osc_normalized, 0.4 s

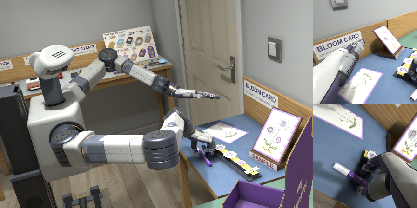R 568 -149 19, 0 0 -100, 100 0 0, 24, tips 14 27 125, 24 66 125, 6 67 125, -10 40 66, -22 39 60. L 632 26 127, 15 -59 -80, -85 33 -40, 29, tips 55 -104 74, 27 -143 97, 4 -153 102, -17 -145 97, -40 -123 85. Base. Camera 129 -1267 757, 22 90 -38, 95 -29 -13

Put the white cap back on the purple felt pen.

[-0.003, 0.009, -0.006, 0.000, 0.000, 0.000, 0.49, 0.000, 0.000, 0.000, 0.000, 0.000, 0.000, 0.000, 0.000, 0.000, 0.000, 0.000, 0.000, 0.000, 0.000, 0.000, 0.000, 0.000, 0.000, 0.000, 0.000, 0.000, 0.39, 0.000, 0.000, 0.000, 0.000, 0.000, 0.000, 0.000, 0.000, 0.000, 0.000, 0.000, 0.000, 0.000, 0.000, 0.000, 0.000, 0.000, 0.000]
